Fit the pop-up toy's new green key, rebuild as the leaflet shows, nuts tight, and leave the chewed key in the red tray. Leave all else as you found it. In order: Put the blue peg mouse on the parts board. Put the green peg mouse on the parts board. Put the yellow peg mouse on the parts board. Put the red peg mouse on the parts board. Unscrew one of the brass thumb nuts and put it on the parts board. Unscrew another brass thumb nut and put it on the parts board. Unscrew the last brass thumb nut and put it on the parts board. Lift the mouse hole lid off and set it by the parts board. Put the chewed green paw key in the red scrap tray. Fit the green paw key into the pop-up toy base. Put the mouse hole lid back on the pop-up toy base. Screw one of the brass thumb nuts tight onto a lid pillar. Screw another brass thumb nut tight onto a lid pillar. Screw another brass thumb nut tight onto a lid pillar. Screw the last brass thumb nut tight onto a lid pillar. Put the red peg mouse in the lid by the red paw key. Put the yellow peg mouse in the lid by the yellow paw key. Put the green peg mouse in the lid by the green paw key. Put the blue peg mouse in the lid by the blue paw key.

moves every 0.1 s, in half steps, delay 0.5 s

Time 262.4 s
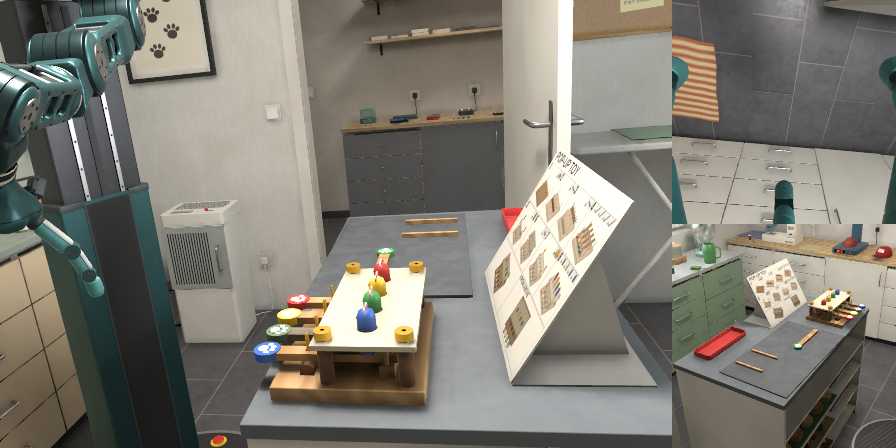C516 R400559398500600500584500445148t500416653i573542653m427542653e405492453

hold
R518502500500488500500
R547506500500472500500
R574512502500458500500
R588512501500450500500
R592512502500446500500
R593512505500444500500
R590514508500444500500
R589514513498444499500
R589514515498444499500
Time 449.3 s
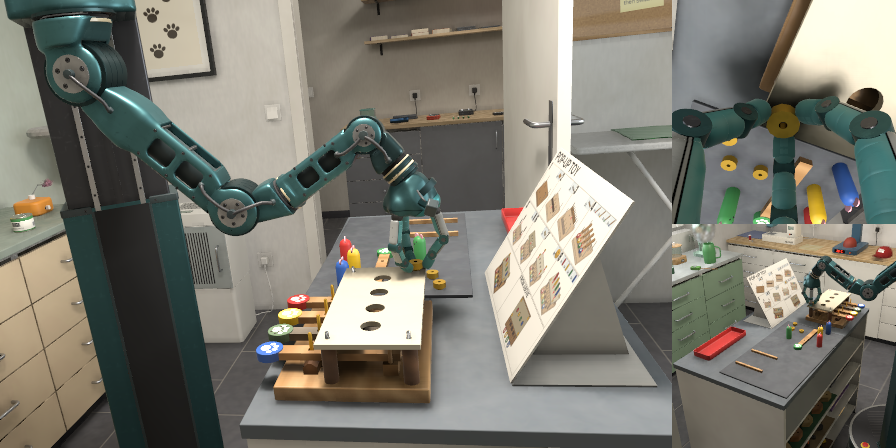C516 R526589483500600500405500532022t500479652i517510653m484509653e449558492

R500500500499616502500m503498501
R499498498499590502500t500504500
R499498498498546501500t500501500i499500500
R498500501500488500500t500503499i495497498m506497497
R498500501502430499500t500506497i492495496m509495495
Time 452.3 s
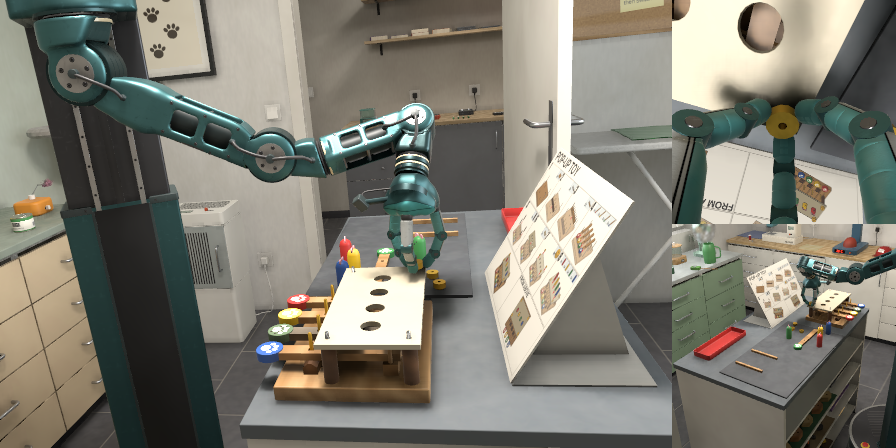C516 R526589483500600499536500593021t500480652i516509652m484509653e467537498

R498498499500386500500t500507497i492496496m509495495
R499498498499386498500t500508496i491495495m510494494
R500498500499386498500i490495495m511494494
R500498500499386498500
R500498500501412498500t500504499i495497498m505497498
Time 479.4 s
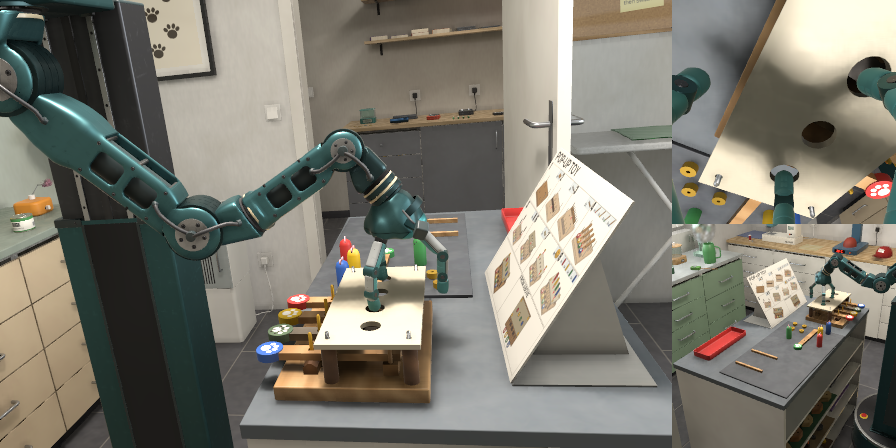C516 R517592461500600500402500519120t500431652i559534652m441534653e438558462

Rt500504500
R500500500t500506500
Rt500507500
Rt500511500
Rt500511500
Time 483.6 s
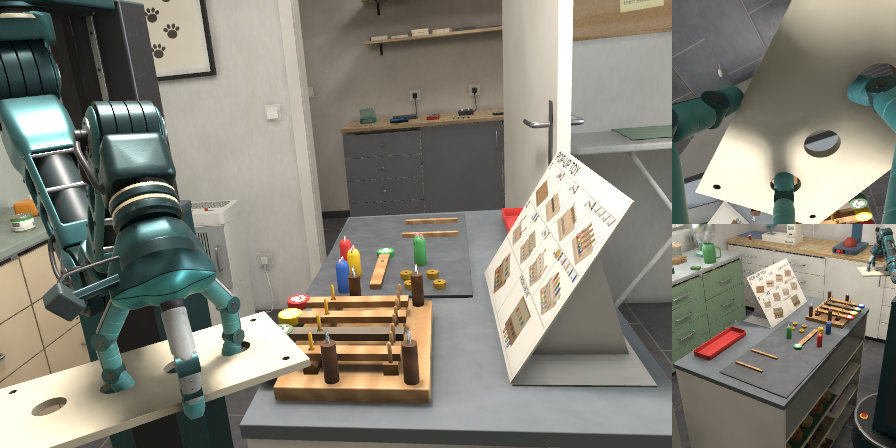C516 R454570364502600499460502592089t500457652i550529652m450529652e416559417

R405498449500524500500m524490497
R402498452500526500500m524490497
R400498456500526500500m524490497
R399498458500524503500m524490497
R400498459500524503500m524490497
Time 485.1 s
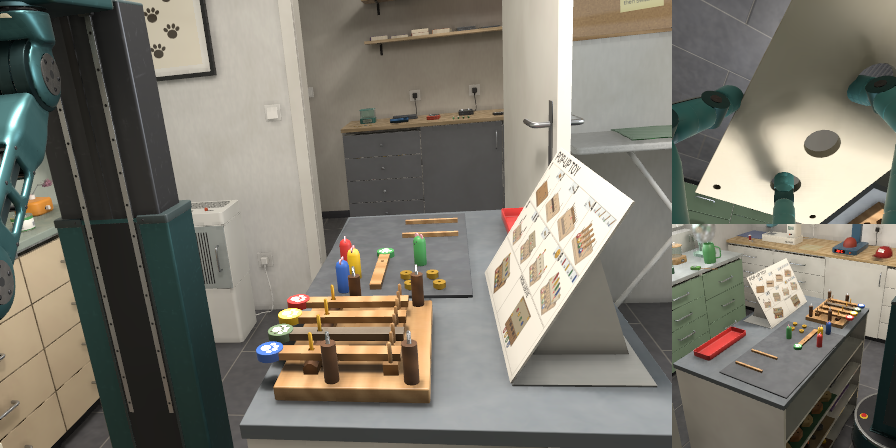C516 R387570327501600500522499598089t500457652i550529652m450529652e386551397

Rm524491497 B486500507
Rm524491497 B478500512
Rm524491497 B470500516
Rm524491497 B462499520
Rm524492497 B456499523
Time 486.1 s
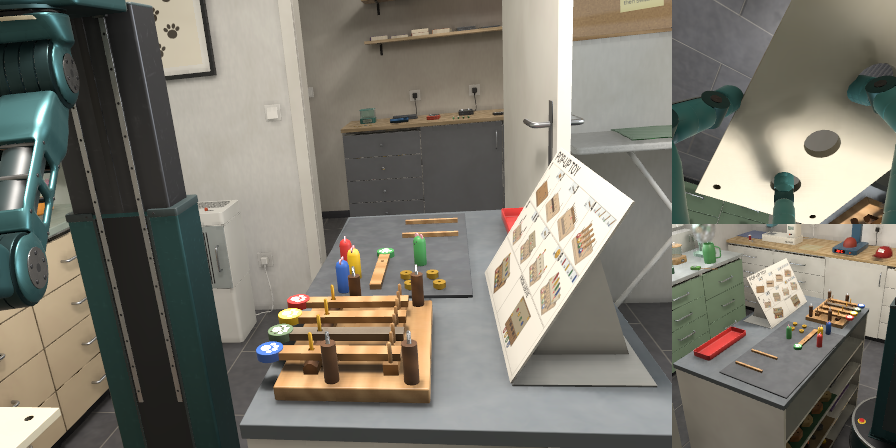C516 R396570340501600500517500599089t500457652i550529652m450529652e392551410

Rm524492497 B428498535
Rm524492497 B427497536
Rm524492497 B426497537
Rm524492497 B426497536
Rm524492497 B426498535
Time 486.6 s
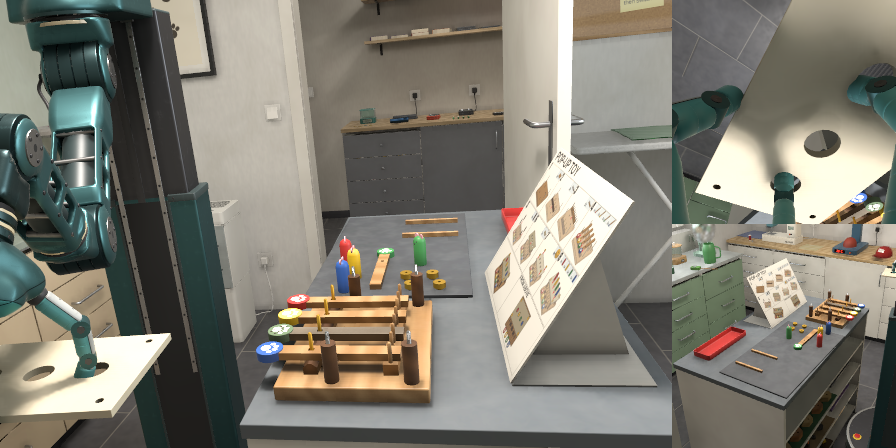C516 R415570372501600500506500600089t500457652i550529652m450529652e403551441

Rm524492497 B427498535
Ri476486496m524492497 B430498535
Rm524492497 B433498534
Rm524492497 B437498531
Rm524492497 B441498529
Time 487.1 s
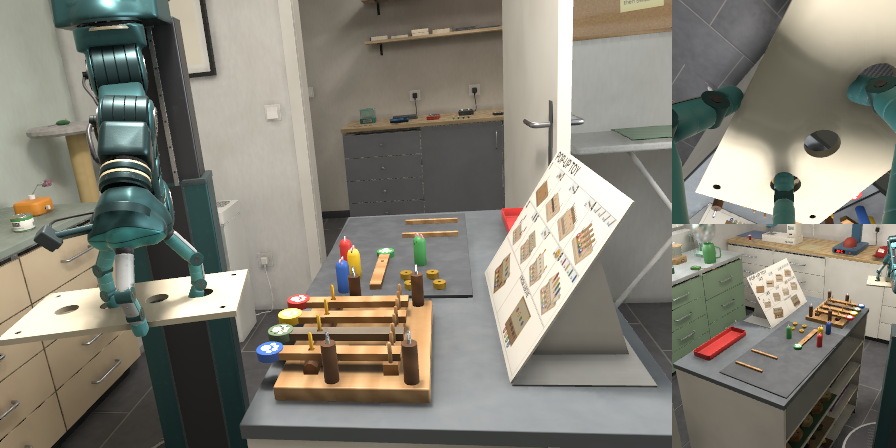C516 R434570415501600500493500600089t500457652i550529652m450529652e413551482

Rt501510498m524492497 B447498526
Rm524492497 B453499523
Rm524492497 B460499519
Rm524493497 B466499516
R499502496i477487497m524493498 B473499513
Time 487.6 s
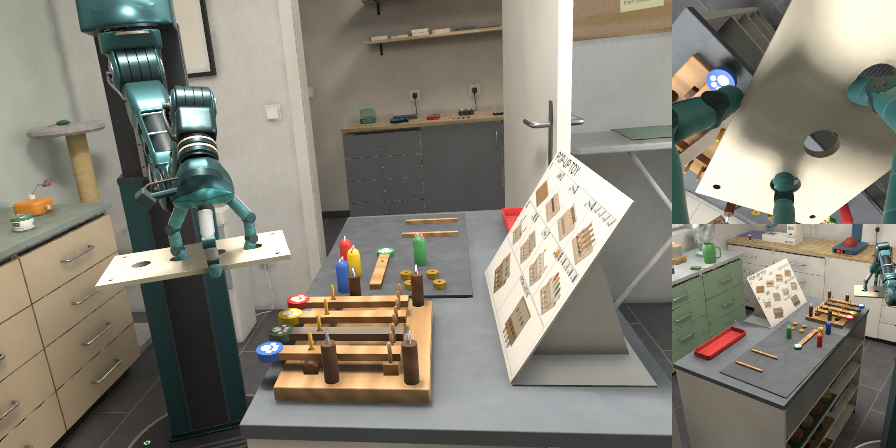C516 R446569458501600500481500598089t500457652i550529652m450529652e416551522

Rm524493498 B482499508
Rm524493497 B490499504
Ri476486496m524493497 B496500503
Rm524493497 B501500507
Ri477487497m524493498 B503500516
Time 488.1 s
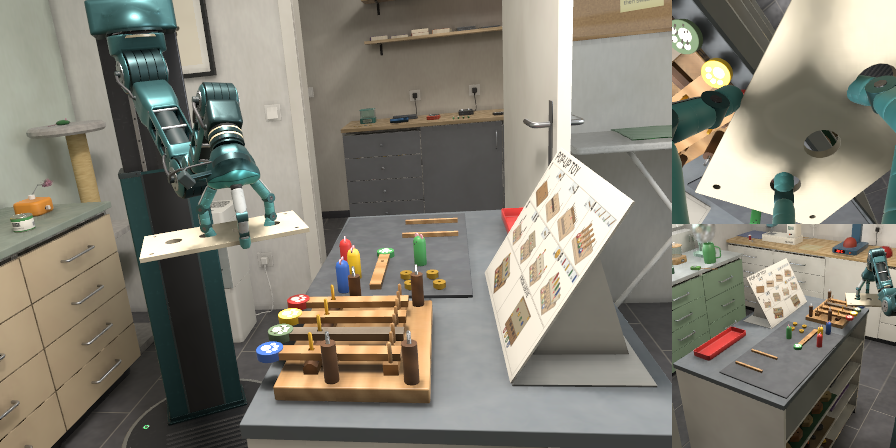C516 R450569485501600500473500596089t500457652i550529652m450529652e416551548

Rm524493498 B505500527
R503498503m524493498 B506500537
Rm524493497 B507500546
Rm524493497 B508500553
R502498500m524493498 B510500560
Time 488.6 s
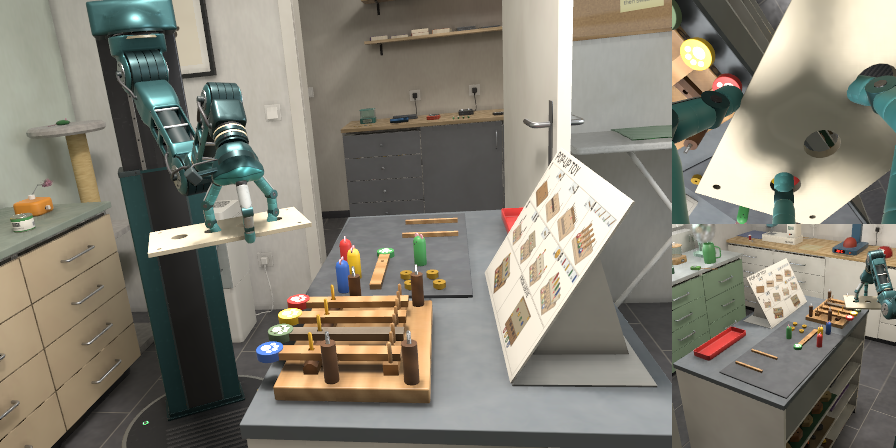C516 R451570493501600500471500596089t500457652i550529652m450529652e416551554

Rm524493498 B511500566
R502498502500498502500m524493498 B512500573
Rt501510499m524493498 B513500577
Rt501510499m524493498 B513501582
Rm524493498 B513501586
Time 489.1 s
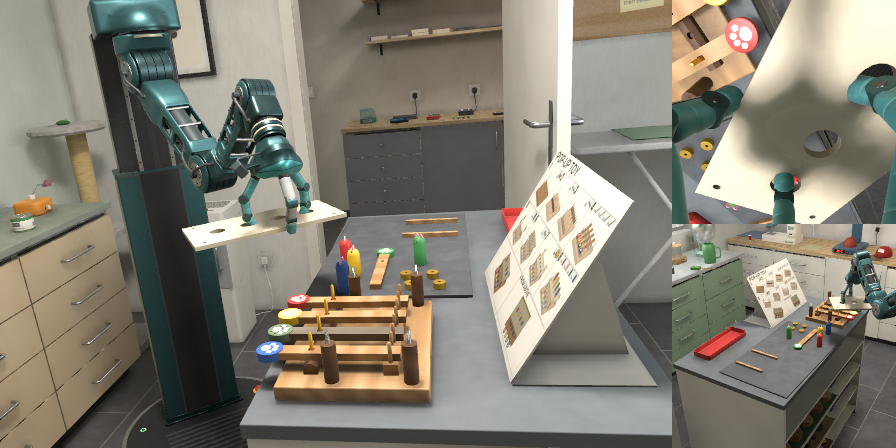C516 R470570502501600500458500591089t500457652i550529652m450529652e427551557

Rt501510498m524493497 B514501587
Rt501510498m524493498 B514501586
Rt501510498m524493498 B514501586
Rt501510498m524494498 B514501584
Rt501510498m524494498 B514501581
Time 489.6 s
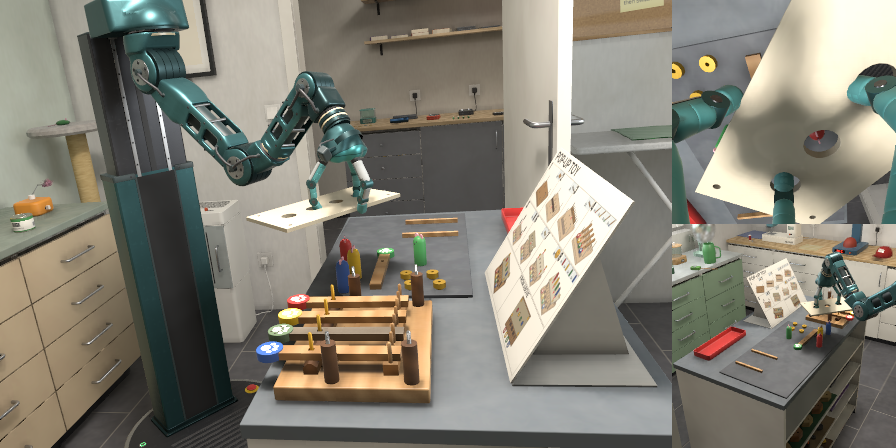C516 R502570526500600500435500576089t500457652i550529652m450529652e445551568

Rt501510498m524494498 B513501577
Rt501510498m524494498 B511501571
Rt501510498m524494498 B510500565
R498498499t501510498m524494498 B510500558
Rt501510498m524494498 B509500551
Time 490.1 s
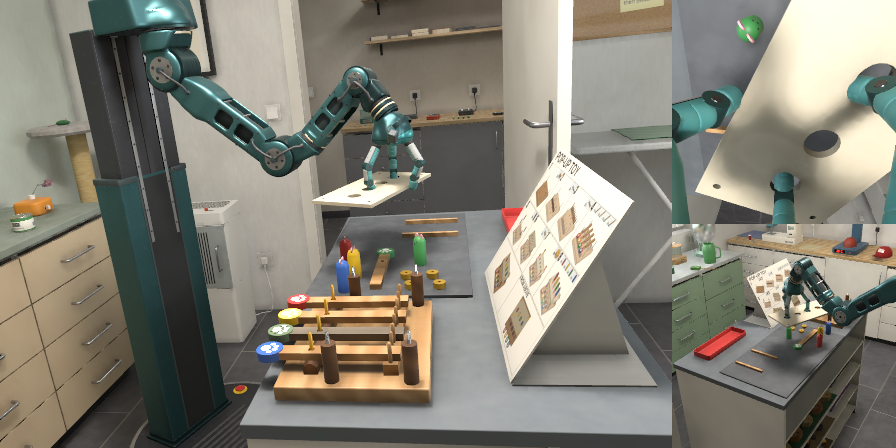C516 R529570563500600500415500553089t500457652i550529652m450529652e463551586

Rt501510498m524494498 B507500542
R500498497t501510498m524494498 B505500532
Rt501510498m524494498 B504500522
Rt501510498m524494498 B502500513
R499498496500502500500t501510498m524494498
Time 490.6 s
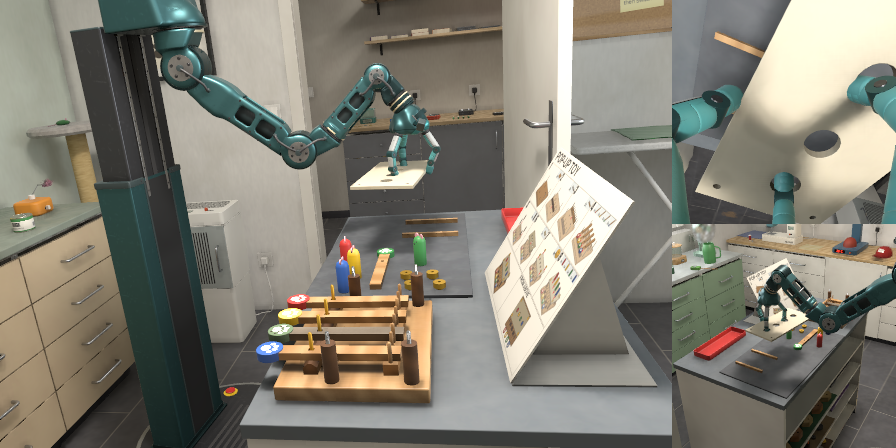C516 R542569599500600500405500530089t500457652i550529652m450529652e472551604

Rt501510498m524494498
R499498499t501510498m524494498
Rt501510498m524494498
Rt501510498m524494498
Rt501510498m524494498
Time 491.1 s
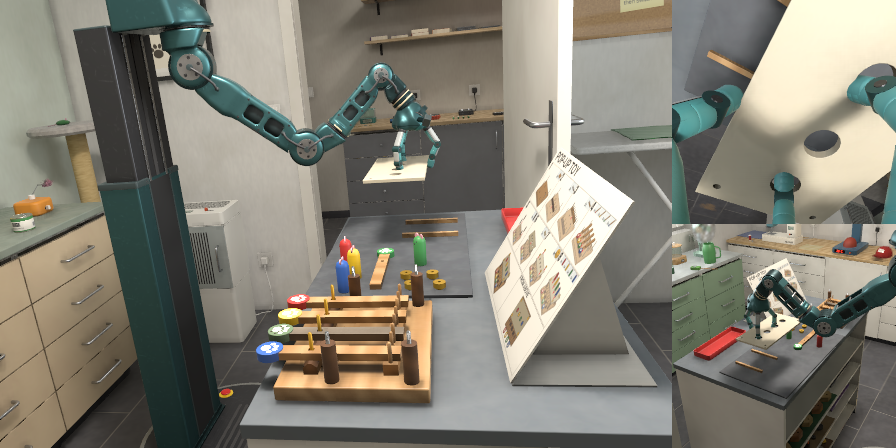C516 R545570615500600500402500520089t500457652i550529652m450529652e475551612

Rt501510498m524494498
Rt501510498m524494498
Rt501510498m524494498
Rt501510498m524494498
Rt501510498i477486496m524494498
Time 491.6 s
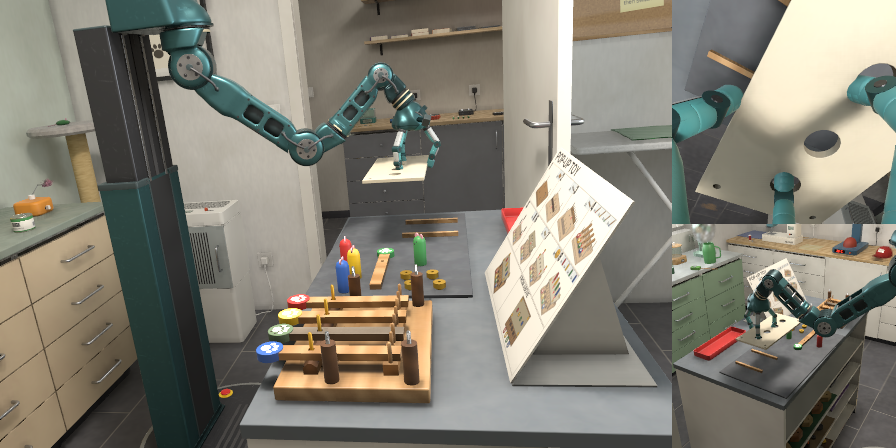C516 R545569614500600500402500521089t500457652i550529652m450529652e475551612

R500504500t501510498m524494498
R500516500t501510498m524495498e500516500
R499530499t501510498i477487497m524495498e500534500
R499544499t501510498m524495498e500544500
R500552500t501510498m524495498e497546500
R500548500t501510498m524495498e497544500
R499542501t501510498m524495498e500542500
R500536500t501510498m524495498e501540501
R500542500t501510498m524495498e500542500
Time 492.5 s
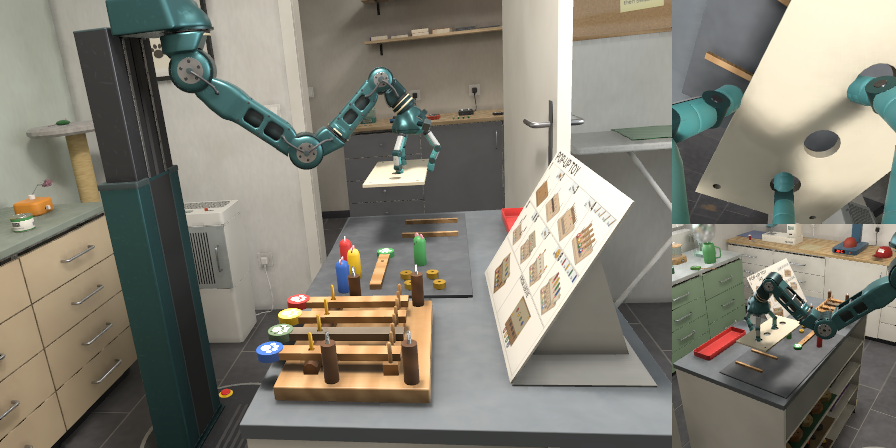C516 R544573614500600500402500521089t500457652i550529652m449529652e474555612

R500542500t501510498m524495498e500542500
R499540501t501510498m524495498e500542500
R499538501t501508498i478487497m525495498e501540501
R499538499m525495498e500540500
R499538499m525495498e501540499
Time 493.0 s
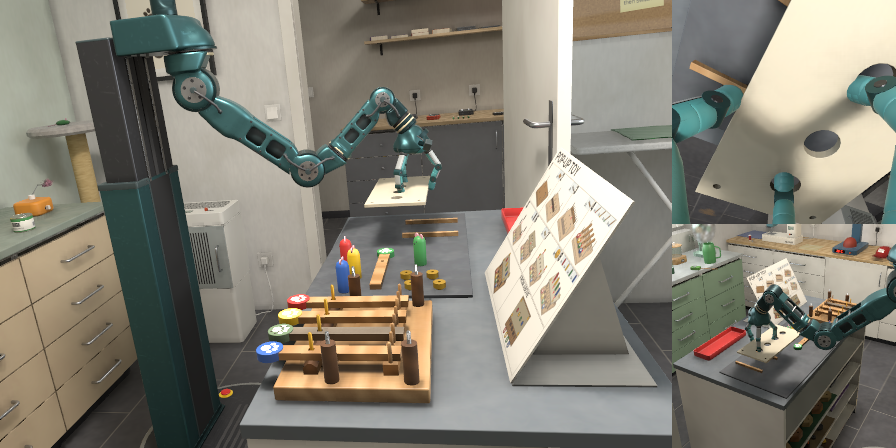C516 R545586614500600500402500521089t500457652i550529652m449529652e474566612

R500534500m525495498e503538500
R500524500m525495498e507530501
Rm525495498
Rt501508499m525495498
Rt501508499m525495498
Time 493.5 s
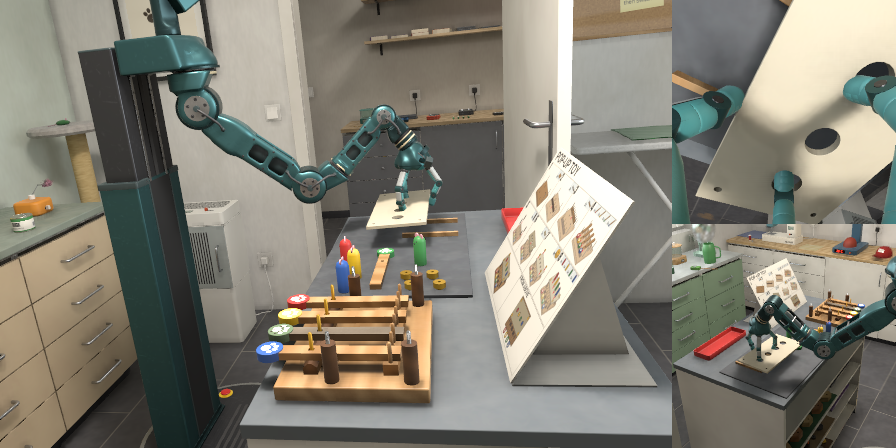C516 R545597614500600500402500521089t500458652i550529652m449529652e474577612

Rm525495498
Rt501508498m525495497
R503500500t501508498m525495497
R518500501t501508498m525495497
R538498504i478488497m525496498
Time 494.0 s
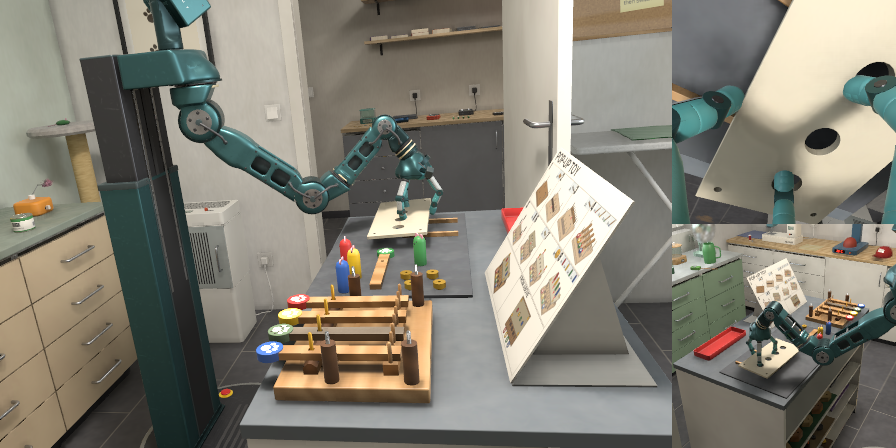C516 R545602614500600500402500521089t500458652i550529652m449529652e475584612

R559498505m525496498
R576498508m525496498
R584498509t501508499m525496498
R579498508t501508499i478488497m525496498
R550498504i478488497m525496498
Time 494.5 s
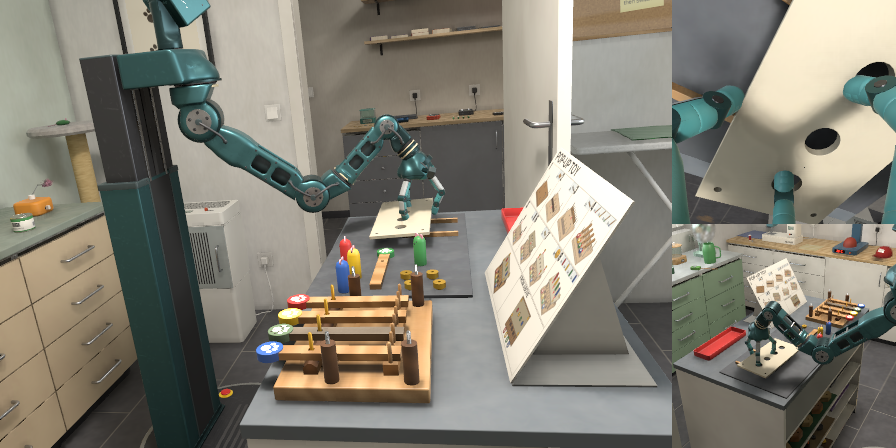C516 R547602614500600500402500521089t500458652i550529652m449529652e475583612

Ri478488497m525496498
Rt501508498i478488497m526496497
Ri478488497m526496497
R500500500i478488497m526496498
R503508500497500506500i478488497m526496498
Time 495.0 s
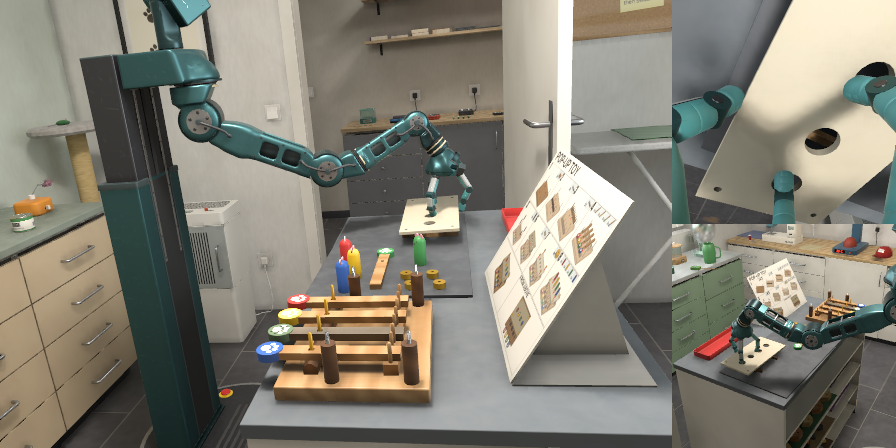C516 R566602616499600500402499520089t500458652i550529652m449529652e486567613

R504516501494500509500i478488497m526496498
R501522501496500507500t501507499i478488497m526496498
R500528500t501507499i478488497m526496498
R499526499i478488497m526496498
R500520500i478488497m526496498
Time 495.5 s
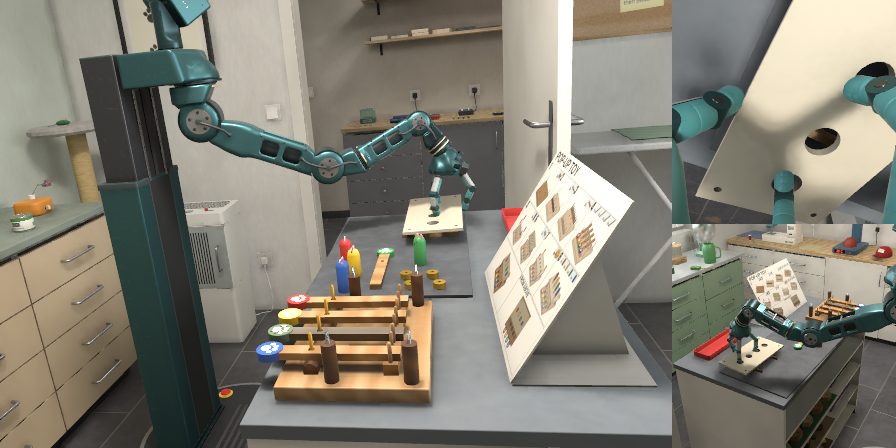C516 R567602616499600500402499521089t500458652i550529652m449529652e487565614

Ri478488497m526496498
Ri478488497m526496498
Ri478488497m526496498
R500500500i478489497m526496498
R500502500t501506499i483491498m519497499
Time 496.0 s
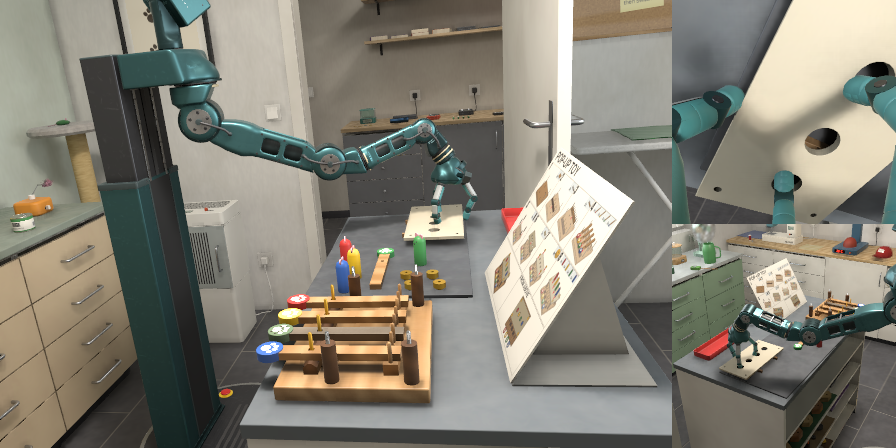C516 R568608616495600498402496521089t500458652i550529652m449529652e488563614

R500502500500502500500t500502500i494497500m507499500
Rt500499500i501500500m499500500
Rt500499500m499501500
Rt500498500i501501500m499501500
Rt500497500i501501500m498501500
Rt500492500i504503500m496503500
Rt500482500i510506500m490506500
Rt500478500i514508500m487507500
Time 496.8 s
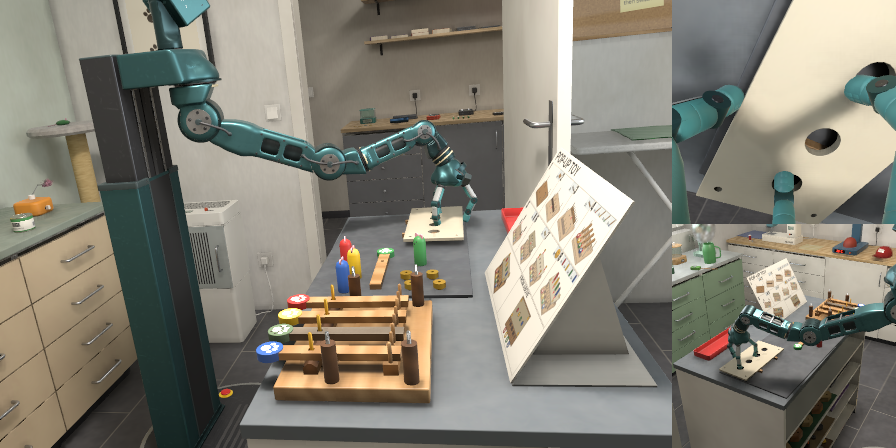C516 R568610616495600498402496521092t500456653i551530652m448530652e488563614

Ri509505500m491505500
R500492500t500505500i495497500m504498500
R500462500500502500500t500517500i489494500m510494500
R501428496504506499500t500515500i490494500m510494500
R508408486520530494500t500504499i490494500m510494500
R520410472535556490500t500497500i489494500m510494500
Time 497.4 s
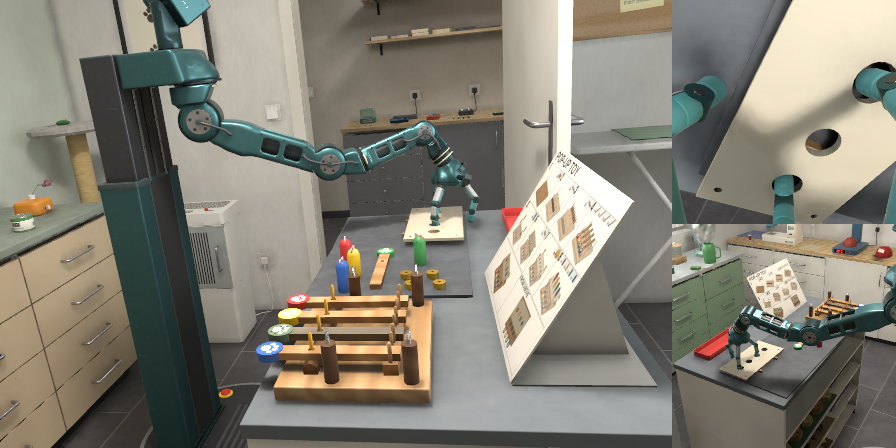C516 R568610616495600498402496521118t500439653i561535652m438536653e488563614

R534430457549576487500i489494500m510494500
R542452446558588484500t500501500i490494500m510494500
R549462433558594481500t500506500i490494500m510494500
R552462425556592480500t500508500i490494500m510494500
R549458416552584478500t500511500i490494500m510494500
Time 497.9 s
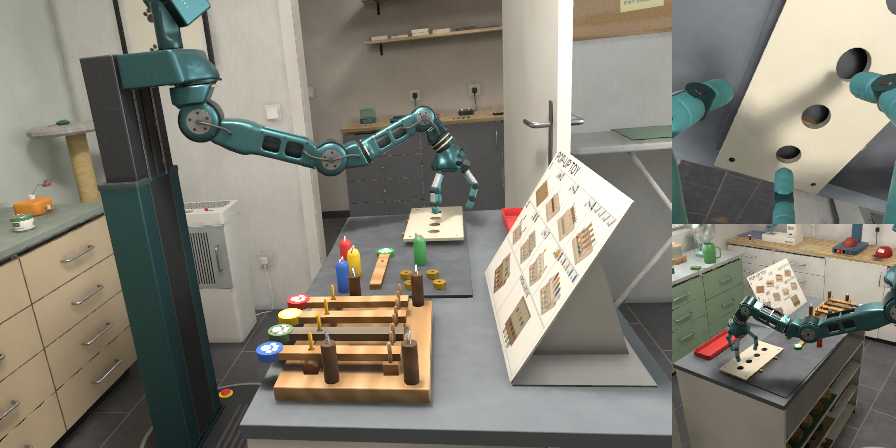C516 R568597615497600504405496530100t500448653i553531652m446531652e490559613

R543458411548578480500t500512500i496497500m509495500
R538460408544574481500t500512500i496497500m504497500
R532462408541568481500t500506500m503498500
R525464404538564481500t500502499m503499499
R521464399535562481500t500507498i490494497m510494497
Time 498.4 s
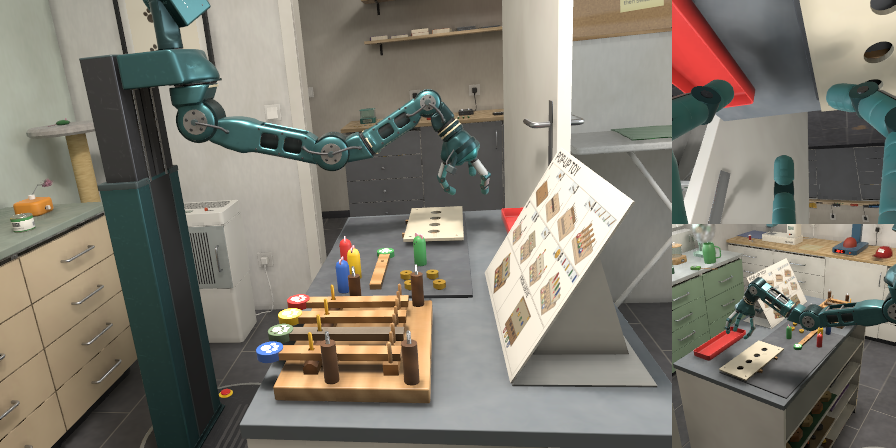C516 R580583601531586541450478584075t500450653i538522652m461523653e492554598

R512466400532560481500t500502500i499500500m501500500
R506466400532558481500
R499470398532556481500
R494472398531554483500t500499500
R488474398528552483500
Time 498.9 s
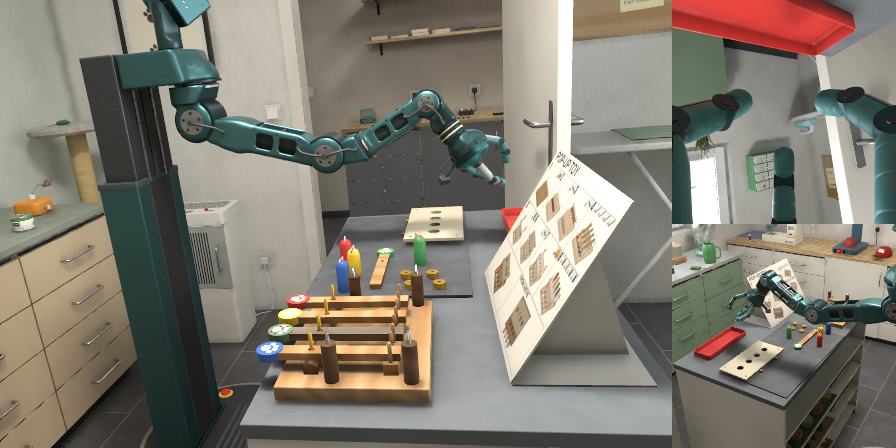C516 R591572577571560536501447585055t500464653i531518652m469518652e490552586

R484474400528550483500
R478478400527550481500
R472480400527550481500
R467482400527550481500
R463482401527550481500
